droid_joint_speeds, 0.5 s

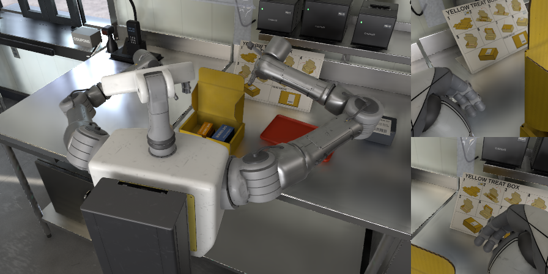R joints 77 61 -57 114 64 -69 92, 701 -121 293, 6 45 -89, 99 -15 -1, 61, tips 12 12 134, 25 89 135, 6 89 135, -11 90 131. L joints 57 52 -40 90 83 -62 23, 746 198 143, -15 -37 -92, -91 42 -2, 53, tips 13 -16 134, 24 -86 136, 6 -86 135, -11 -86 131. Torso joints 733. Base. Camera -537 -280 973, 75 22 -62, 27 -96 -1

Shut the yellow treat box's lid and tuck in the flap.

[0.60, -0.65, -0.34, -0.66, 0.09, -0.55, -0.20, 0.41, 0.000, 0.000, 0.000, 0.000, 0.000, 0.000, 0.000, 0.000, 0.000, 0.000, 0.000, 0.000, 0.07, -0.07, -0.08, -0.18, 0.06, -0.05, -0.79, 0.49, 0.000, 0.000, 0.000, 0.000, 0.000, 0.000, 0.000, 0.000, 0.000, 0.000, 0.000, 0.000, -0.002, 0.000, 0.000, 0.000]
